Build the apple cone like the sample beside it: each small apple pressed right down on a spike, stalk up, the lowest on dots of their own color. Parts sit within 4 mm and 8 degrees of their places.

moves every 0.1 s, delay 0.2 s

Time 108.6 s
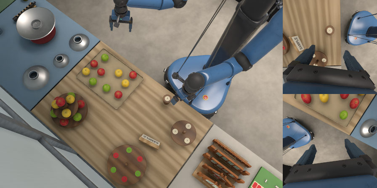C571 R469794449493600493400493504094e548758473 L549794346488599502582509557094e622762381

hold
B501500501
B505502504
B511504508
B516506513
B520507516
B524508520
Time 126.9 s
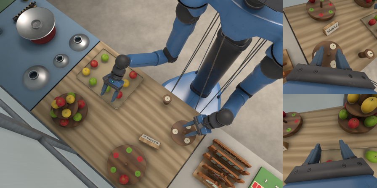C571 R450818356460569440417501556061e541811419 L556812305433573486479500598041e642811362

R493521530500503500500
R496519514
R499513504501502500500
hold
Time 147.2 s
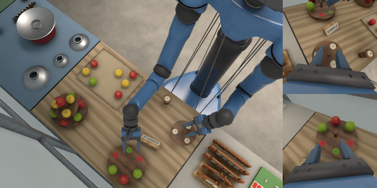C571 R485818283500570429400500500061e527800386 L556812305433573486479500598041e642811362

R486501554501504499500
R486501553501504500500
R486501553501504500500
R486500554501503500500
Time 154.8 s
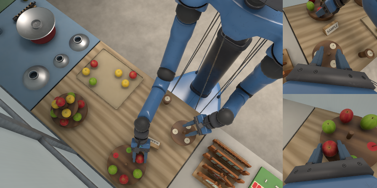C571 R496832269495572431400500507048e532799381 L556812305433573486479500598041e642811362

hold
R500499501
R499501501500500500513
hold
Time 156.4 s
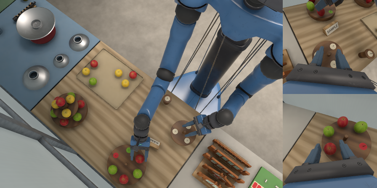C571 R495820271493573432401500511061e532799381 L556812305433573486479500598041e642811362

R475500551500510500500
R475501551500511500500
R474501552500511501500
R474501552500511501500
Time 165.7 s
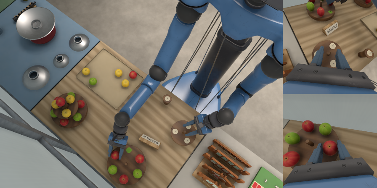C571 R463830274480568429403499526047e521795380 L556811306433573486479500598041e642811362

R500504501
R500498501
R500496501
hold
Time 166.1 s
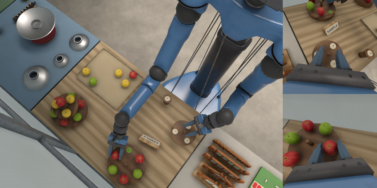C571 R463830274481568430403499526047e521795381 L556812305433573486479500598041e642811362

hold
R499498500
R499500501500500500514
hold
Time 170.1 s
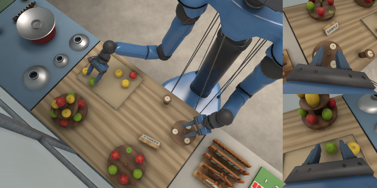C571 R425827386448569450430499572061e532809421 L556812305433573486479500598041e642811362

R498511498
R497518497
R497523496
R497521497
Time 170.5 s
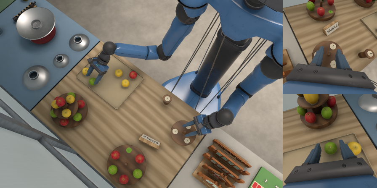C571 R424830385448569450430499572061e532809421 L556812305433573486479500598041e642811362

R498514498
R499506499
hold
hold
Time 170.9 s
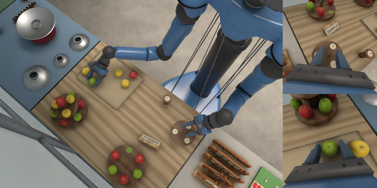C571 R423838384448570450430500572061e532810421 L556812305433573486479500598041e642811362

R500499500500501500480
hold
hold
hold
hold
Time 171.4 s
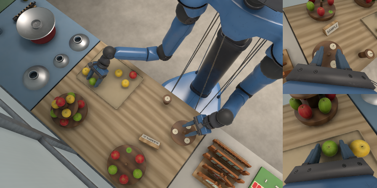C571 R423838384448570450431500572061e532810421 L556812305433573486479500598041e642811362

hold
R500499500
R500492499
R502484497500499500500
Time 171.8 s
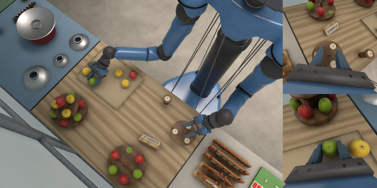C571 R423838384448569450431500572047e532810421 L556812305433573486479500598041e642811362

R508475487500497500500
R514468475500494500500
R519472464500492500500
R523480457499491500500
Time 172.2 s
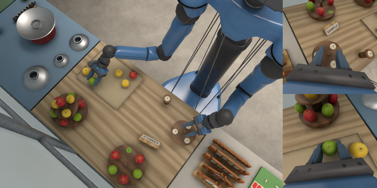C571 R425832382449570449429500571047e532810420 L555812305433573486479500598041e642811362

R526488453499491500500
R526493452500491500500
R526497452500491500500
R527499453500491499500
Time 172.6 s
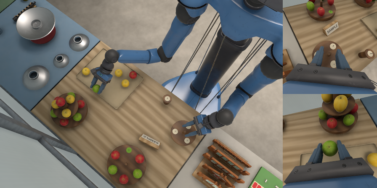C571 R434823364455569443421499562047e533810418 L556812305433573486479500598041e642811362

R527499453499491499500
R526499452499490500500
R526500452500490500500
R527500453500491500500
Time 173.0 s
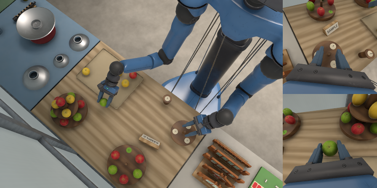C571 R446822343464570438414500550047e534809414 L556812305433573486479500598041e642811362

R527500453499491500500
R526499453499491500500
R526499453500491500500
R527499454500491500500
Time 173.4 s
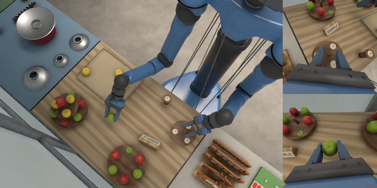C571 R458822321473569433407500538047e532808408 L556812305433573486479500598041e642811362

R527500453500491500500
R527500453500491500500
R526499455500491500500
R523499459499492500500
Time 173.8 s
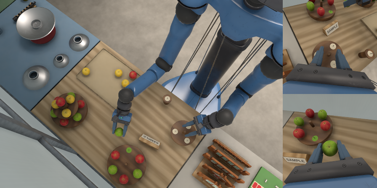C571 R470822300482570431403499525047e530806399 L556812305433573486479500598041e642811362

R517499470499494500500
R511499481500496500500
R505499492
R502499498
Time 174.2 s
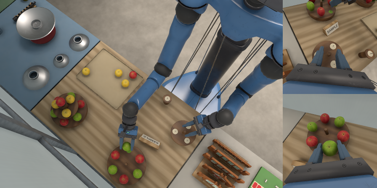C571 R480822283490570429401499513047e528802389 L556812305433573486479500598041e642811362

hold
hold
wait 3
R499499501
hold
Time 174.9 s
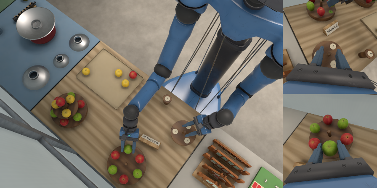C571 R481822281491570429401499512047e528801387 L556812305433573486479500598041e642811362

hold
hold
R501509500
R502518500
R501521500
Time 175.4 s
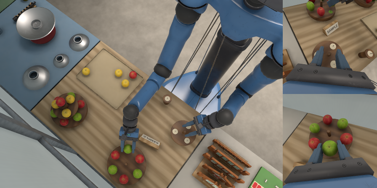C571 R481822281491570429401499512047e528801387 L556812305433573486479500598041e642811362

R500519500
R500518500
R500517500
R500518500
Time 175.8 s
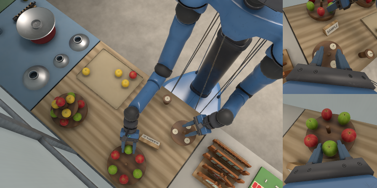C571 R481830281491570429401500512047e529802389 L556812305433573486479500598041e642811362

R500521500502500499500
R499517500
R500512500
R500505501
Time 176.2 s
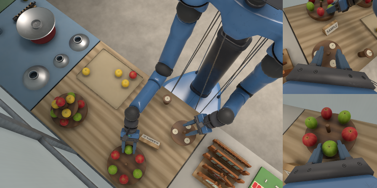C571 R481832281490567427401499512048e529802389 L556811306433573486479500598041e642811362

R500499501
R500497501
hold
hold
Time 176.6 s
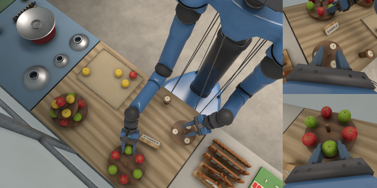C571 R481832281491569429401499512047e529803389 L556812305433573486479500598041e642811362

R500499500
R500501500499500499514
hold
hold
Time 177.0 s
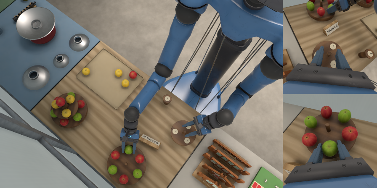C571 R481832281491570429401499512047e529802389 L556812305433573486479500598041e642811362

hold
hold
hold
R500498501 L500500500
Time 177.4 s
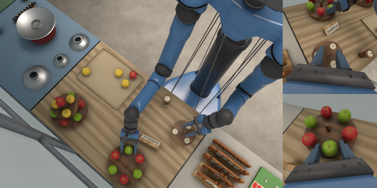C571 R481832281491569428401500512061e529802389 L556812305433573486479500598041e642811362

R500492501 L500505500
R500484503 L498511500
R499473512 L497519500
R498466524501500500500 L496524501
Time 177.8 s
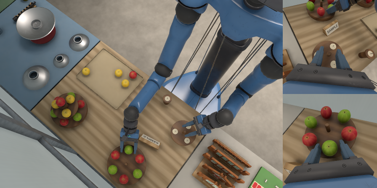C571 R481831281492569428401500512061e529802389 L555812305433573486479500598041e642811363

R497468536 L497520501
R496476545501501500500 L498513501500500500460
R495485551501502499500 L499507501
R495491552501502499500
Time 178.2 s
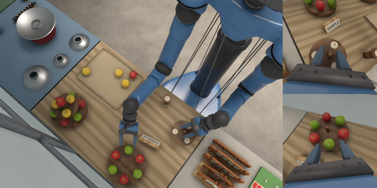C571 R480818291491570429401500512061e530804393 L554821305433573486479500598041e645810365

R494496553501503500500
R494499554501503500500
R494500555501504499500 L500499500
R495501554501505499500
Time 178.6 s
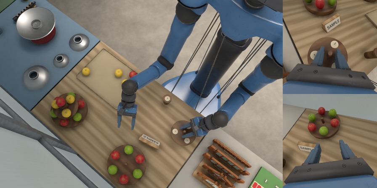C571 R478813313489571430401500516061e534808405 L554823306433573486479500598029e645810366

R494501554501506500500
R494501554501506500500 L500498500
R494501554501507500500 L500491500
R493501554501508500500 L499481499
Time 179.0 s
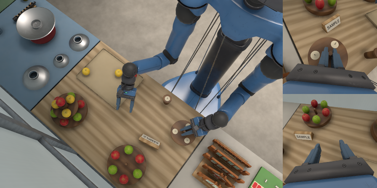C571 R475813337484571432403501523061e542811416 L554823305434573486479500598015e645810365

R493500555501509499500 L495467497
R493501555501510499500 L490456495
R493501555501511500500 L478457489
R493501555501512500500 L467465482
